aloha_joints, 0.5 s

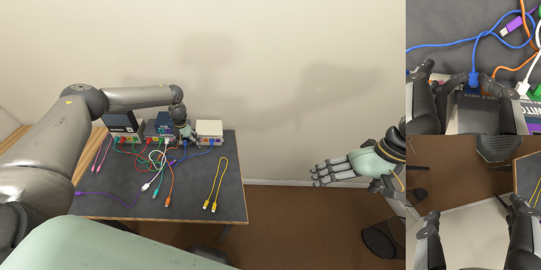R joints 144 57 -140 125 -74 21 59, 425 -331 275, 0 0 -100, 0 100 0, 126, tips 0 -75 145, 23 74 147, 0 74 147, -23 74 147. L joints 84 35 -105 76 -68 0 55, 606 245 56, 3 -4 -100, -24 97 -5, 13, tips 0 17 144, 23 -78 145, 0 -15 146, -23 -78 145. Torso joints 800. Base. Camera 131 19 703, 64 17 -75, 25 -97 0
[1.475, 0.610, -1.826, 1.319, -1.195, 0.006, 0.959, 0.11, 0.000, 0.017, 0.144, 0.023, -0.078, 0.145, 0.000, -0.015, 0.146, -0.023, -0.078, 0.145, 2.515, 1.000, -2.440, 2.190, -1.289, 0.358, 1.029, 1.00, 0.000, -0.075, 0.145, 0.023, 0.074, 0.147, 0.000, 0.074, 0.147, -0.023, 0.074, 0.147, 0.800, 0.000, 0.000, 0.000]

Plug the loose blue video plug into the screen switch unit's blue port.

[1.489, 0.630, -1.846, 1.353, -1.172, 0.019, 0.960, 0.00, 0.000, -0.005, 0.134, 0.023, -0.078, 0.145, 0.000, 0.019, 0.127, -0.023, -0.078, 0.145, 2.520, 1.001, -2.439, 2.192, -1.292, 0.361, 1.030, 1.00, 0.000, -0.075, 0.145, 0.023, 0.074, 0.147, 0.000, 0.074, 0.147, -0.023, 0.074, 0.147, 0.798, 0.000, 0.000, 0.000]
